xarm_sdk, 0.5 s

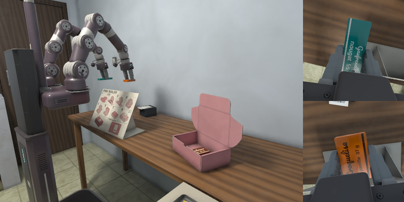R 502 -120 339, 23 0 -97, 0 -100 0, 49. L 468 142 346, 23 0 -97, 0 -100 0, 35. Base. Camera -408 -1144 446, 73 65 -20, 66 -75 -3
right.set_servo_cartesian([502.4, -120.3, 338.9, 179.8, -13.5, 0.3])
right.set_gripper_position(444)
left.set_servo_cartesian([467.6, 141.8, 346.2, 179.8, -13.5, 0.1])
left.set_gripper_position(314)
base.move(0.0, 0.0, 0.0)

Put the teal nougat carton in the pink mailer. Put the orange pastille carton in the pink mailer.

right.set_servo_cartesian([502.6, -122.1, 338.7, 179.9, -13.5, 0.3])
right.set_gripper_position(429)
left.set_servo_cartesian([467.7, 140.0, 346.4, 180.0, -13.5, 0.1])
left.set_gripper_position(295)
base.move(-8.6, -147.4, -7.6)
